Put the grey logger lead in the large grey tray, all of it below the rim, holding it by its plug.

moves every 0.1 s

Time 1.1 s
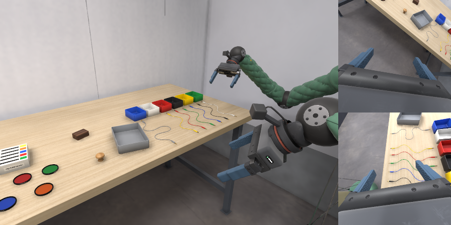C523 R567580528450563441423499564110e693621584 L533578359437567539543489589110e635547231

R501499500 L502499500
L500500504
L498501510500501500496
R501499501 L495503520500502501500
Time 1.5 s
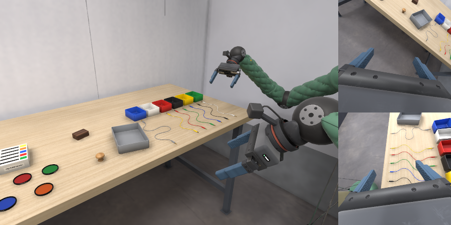C523 R567580528450563441423499564110e693621584 L532579361437567540544489589106e633553232

L492505529500503501500
L490508539499504501489
L488509548499506502500
L487510553499508502486
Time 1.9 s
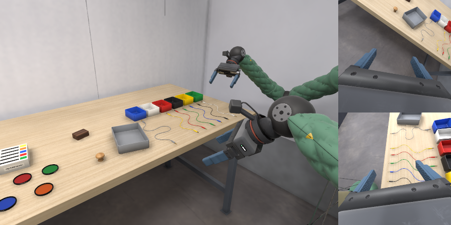C523 R567580528450563441423499564110e692621584 L527583378439566544551490586085e617580245

L487510554499508502500
L488511554499509502484
L488512552499509502500e465537547
L487513552499510503485e468534548
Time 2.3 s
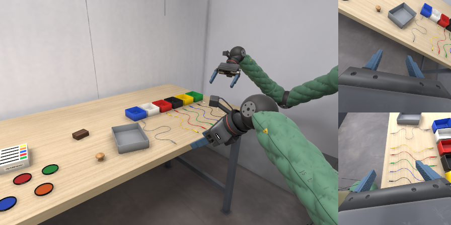C523 R567580528450563441423499564110e693621584 L521589401444566550562493578055e601598264

L488513551500510503500
L488514551500510502489
L488516551499510502500
L487516549499509502494
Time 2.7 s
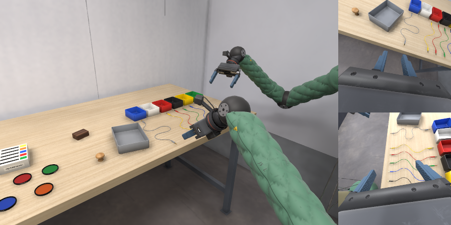C523 R567580528450563441423500564110e693621584 L516596423450565557573496568033e589607283

L487517549500509502500e480519545
L487519549500508502500e483519545
L488521546499507502500e485516542
L488522542500507502500e487512538
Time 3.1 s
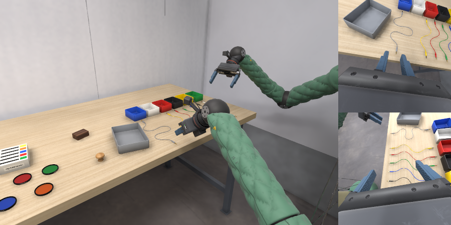C523 R567580528450563441423499564110e693620584 L510605444455564562581499559033e582614300

L489524536500506502500e486501527
L491521525500503501500e487492515
L493516515500502501500
L496510506
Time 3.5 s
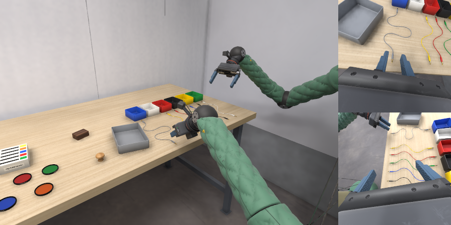C523 R567580528450563441423500564110e693620584 L506613455458564564584500555033e577613308

L499503501
hold
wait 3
L501497497
hold
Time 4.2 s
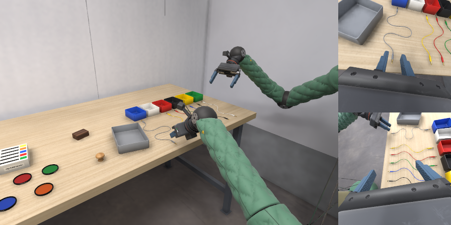C523 R567580528450563441423500564110e693621584 L506614455458564564584500555033e577613308

hold
hold
L498503502500499500500
L496509506500498500500
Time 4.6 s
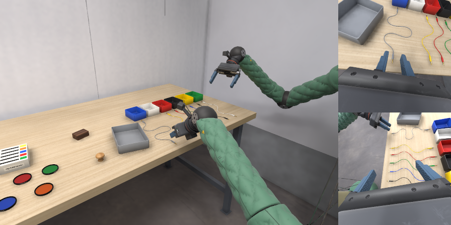C523 R567580528450563441423499564110e693621584 L506614455457564564583500555033e577613308

L495516508500496500500
L495519507500495500500
L497517504500496500500
L499514501
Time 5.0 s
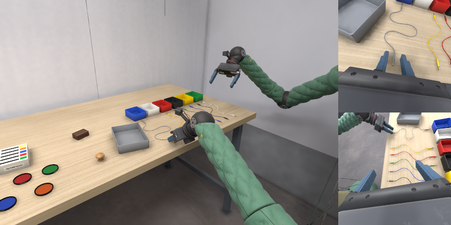C523 R567580528450563441423500564110e693620584 L503622458454564561580500560033e578617312

L500507500
hold
hold
L501499499501500500467
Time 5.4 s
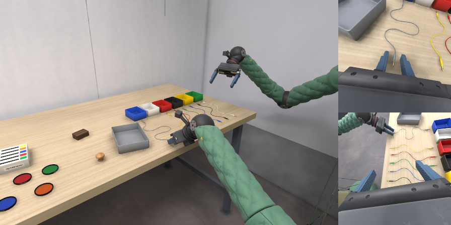C523 R567580528450563441423499564110e693620584 L503624458454564561580500560033e579618313

hold
L501499499500500500500
hold
hold
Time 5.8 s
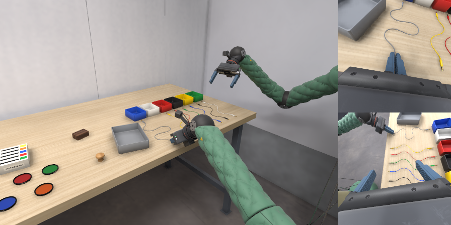C523 R567580528450563441423500564110e693620584 L503624458454564561580500560004e579618312

hold
L500493500
L499484501
L496473505500499500500e490494513
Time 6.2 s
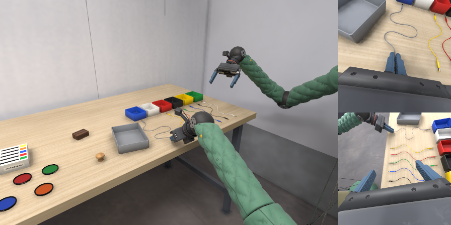C523 R567580528450563441423500564110e693621584 L503620459453564561580500561005e578617313

L494464510500498500500e486492520
L491457517500496500500
L487451520500494501500
L485453523501492501500
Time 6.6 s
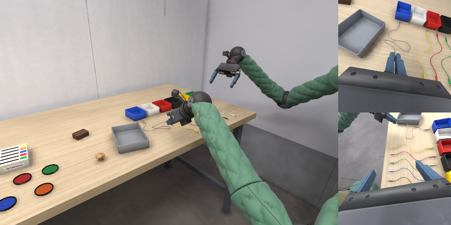C523 R567580528450563441423500564110e693621584 L498602466449564558575500566005e570611323

L483452524501491501500e479484543
L483453526501490501500
L483453527501489501500
L484454525501489501500
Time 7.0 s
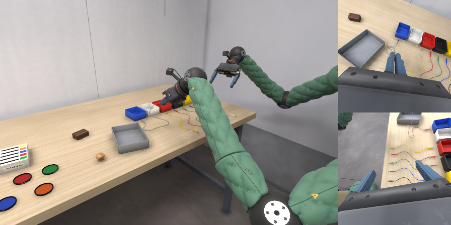C523 R567580528450563441423500564110e693620584 L490583478441563551565500576005e562603340

L483453526500488501500e483475549
L483454525500488501500e485474549
L484453526501489501500e487472549
L484452524501490502500e489469546
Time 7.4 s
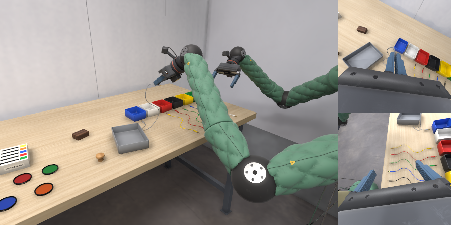C523 R567580528450563441423500564110e693621584 L483564489433562541552500585005e555592359

L485452524501491502500
L486453522500492501500
L487451522500494501500
L488449521500496501500
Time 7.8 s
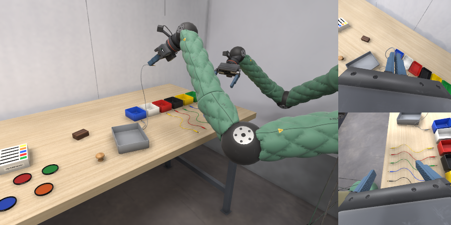C523 R567580528450563441423500564110e693620584 L477544500428561534543500590005e551576375

L489450519501498500500
L490450516501499500500
L492453513e501467530
L495458509e502472526
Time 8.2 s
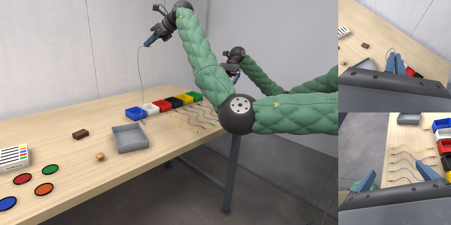C523 R567580528450563441423500564110e693620584 L472525507428561533542500591005e550560387

L497460506
L499464503
L500467500
L500470497
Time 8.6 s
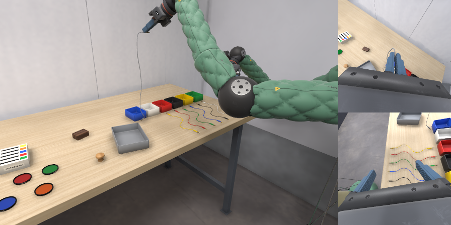C523 R567580528450563441423500564110e693620584 L471511508428561533542500591005e550549392

L498470493
L497472488
L496474484
L495478481
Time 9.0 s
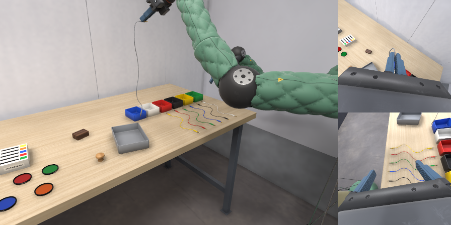C523 R567580528450563441423500564110e693620584 L469500504428561533542500591005e550541392

L495479481
L494482480
L494484480
L494487480
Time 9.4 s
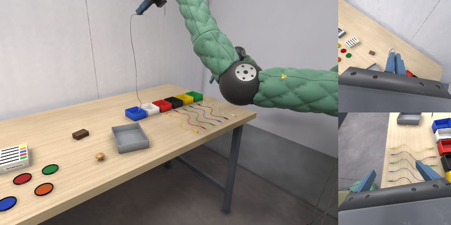C523 R567580528450563441423500564110e693620584 L466494496428561533542500591005e549537388

L495489480
L495492480
L494494480
L494496480
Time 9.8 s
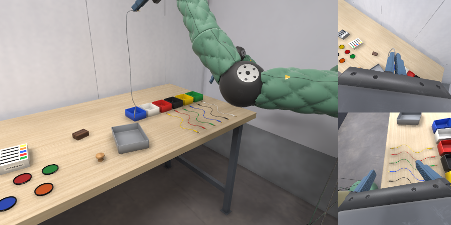C523 R567580528450563441423500564110e693620584 L464491488428561533542500591005e548536383

L495498480
L495499480
L494498480
L495498480e499505495
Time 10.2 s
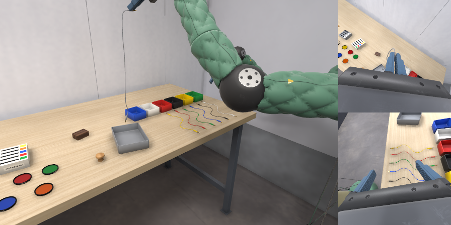C523 R567580528450563441423500564110e693620584 L461491480428561533542500591005e547538377

L495498480e499505496
L494499480e499504495
L494499480e499503494
L495498481e499503496
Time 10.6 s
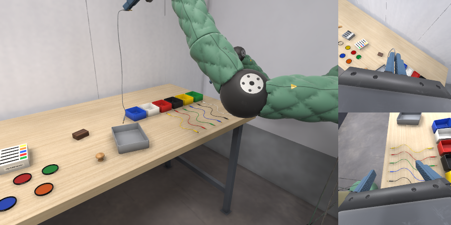C523 R567580528450563441423500564110e693621584 L458491473428561533542500591005e547539372

L495498482
L497499487
L499499492
L500498496
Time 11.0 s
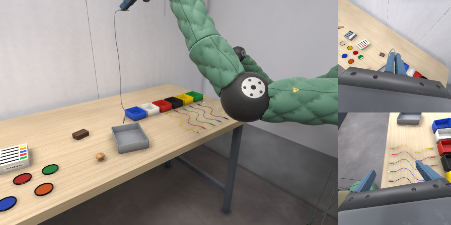C523 R567580528450563441423499564110e693620584 L456491468428561533542500591005e546540369

hold
hold
hold
hold
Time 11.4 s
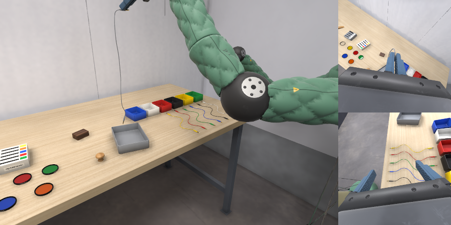C523 R567580528450563441423500564110e693620584 L456491468428561533542500591005e546540369

L502498498
hold
hold
hold
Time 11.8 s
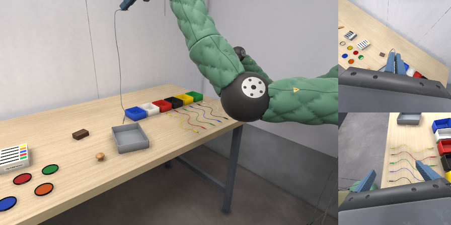C523 R567580528450563441423500564110e693620584 L457491468428561533542500591005e546540369

L502505498
L503514497
L502525497
L501534496
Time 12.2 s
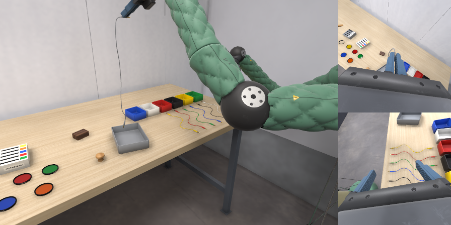C523 R567580528450563441423499564110e693620584 L457499468428560533542500591005e546545367

L499539494499500499500
L498541490
L495535482500500499500
L492533474500500499500
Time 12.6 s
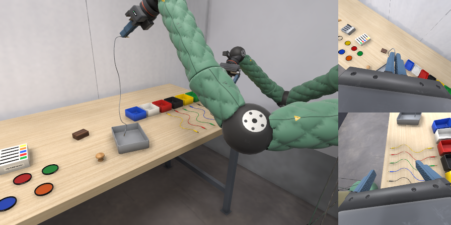C523 R567580528450563441423500564110e693620584 L455516463428562532541500591005e547556360

L491532472500500498500
L494533476
L502537485499500499500e505529489
L513538496499500499500
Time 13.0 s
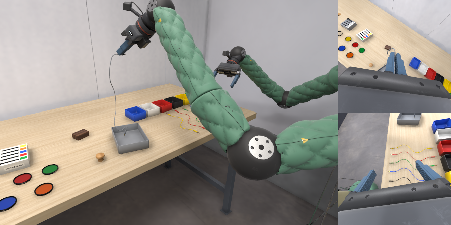C523 R567580528450563441423499564110e693620584 L454531455430563532542500591005e548567351

L522537503
L524532506500500499500
L520534512
L511534519499500498500
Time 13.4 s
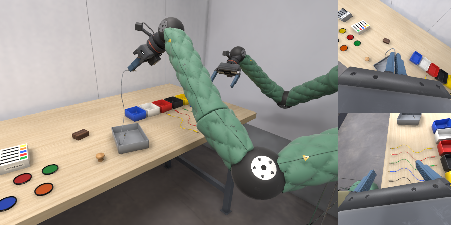C523 R567580528450563441423499564110e693621584 L462546459430564532541500591005e551578348

L502531528
L497527533e502511531
L495525533500500499500e503510532
L495526530e503509529
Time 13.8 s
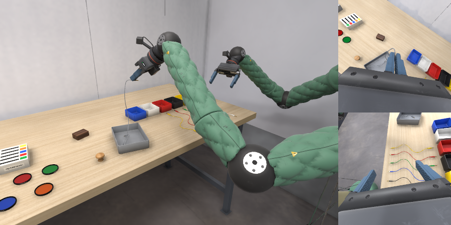C523 R567580528450563440423500564110e693620584 L461558473432566531541500591005e552582357

L496531516e504513516
L496537499500500499500e506519503
L496537484e507521491
R501498498 L495535475499500499500e508521485
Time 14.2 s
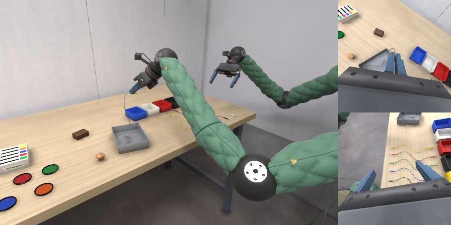C523 R567580528450563441423499564110e693620584 L459574472432567531541500591005e554589357

L496534473499500498500e508519483
L497535475499500497500
L500536475499500497500
L504537476499500497500
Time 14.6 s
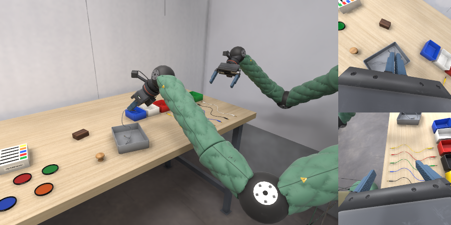C523 R567580528450563441423500564110e693620584 L458590462435570530541500591005e557597348

R501498499 L506539481499500498500
L505541487499500497500
L503542495499500497500
L501541501498500497500e508517509
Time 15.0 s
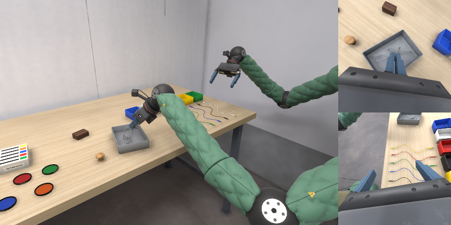C523 R567580528450563441423499564110e693620584 L459607458438573528541500591005e562604343

L502536506498500498500
L502530508499500498500
L501521508
L501516507500500499500
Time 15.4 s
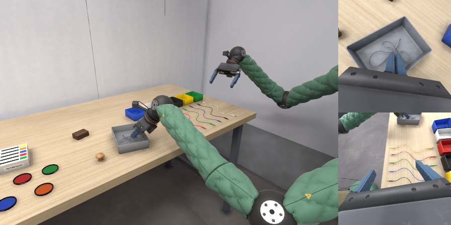C523 R567580528450563441423500564110e693620584 L459620461440575527541500591005e564609346

L501507503
hold
hold
hold
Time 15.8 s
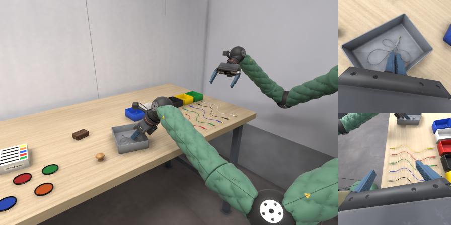C523 R567580528450563441423499564110e693620584 L459621462440575527541500591005e564610347

hold
hold
L500498500
hold
